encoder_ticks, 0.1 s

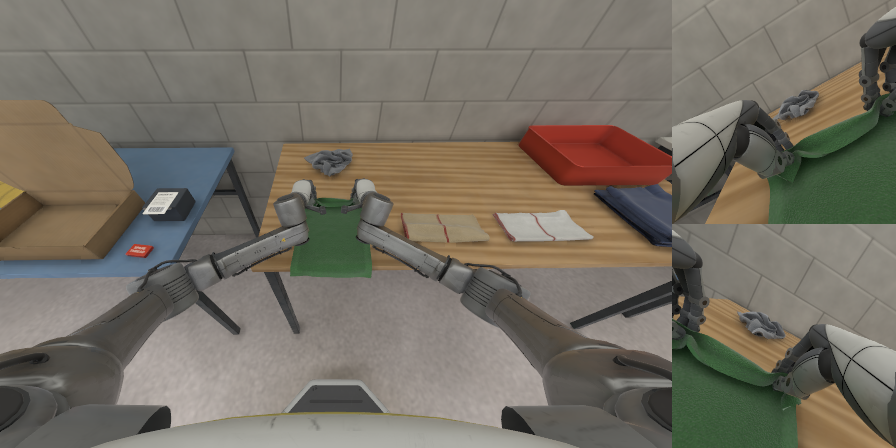R joints 38 24 -52 85 -12 -52 77, 768 -72 43, 43 14 -89, 90 -3 44, 1, tips 17 40 135, 27 56 136, 10 59 137, -11 52 132. L joints 39 29 -56 88 -10 -53 81, 762 90 44, 43 -13 -89, -90 -4 -43, 1, tips 18 -44 133, 24 -62 136, 6 -61 135, -11 -56 132. Torso joints 726. Base. Head 0 49. Camera 135 0 622, 66 0 -75, 0 -100 0
2480,2323,1457,3013,1915,1454,2920,1,17,40,135,27,56,136,10,59,137,-11,52,132,2492,2373,1414,3045,1931,1439,2969,1,18,-44,133,24,-62,136,6,-61,135,-11,-56,132,726,0,0,2048,2049,2601

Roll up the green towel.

2439,2307,1475,2996,1772,1504,2986,0,22,80,116,20,35,126,6,43,129,-11,51,131,2449,2355,1435,3027,1786,1480,3034,0,20,-73,118,21,-41,127,6,-51,131,-11,-55,132,727,0,0,2048,2048,2601
